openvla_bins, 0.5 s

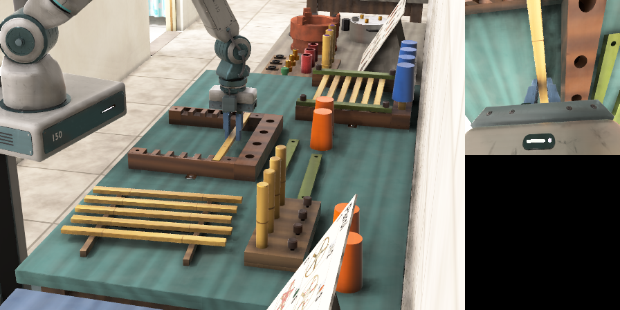R 2 -50 1940, 0 92 40, 97 9 -23, 17. Base. Camera 1542, 0 -92 -40

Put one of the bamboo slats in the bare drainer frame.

128 129 129 128 128 128 74 128 128 128
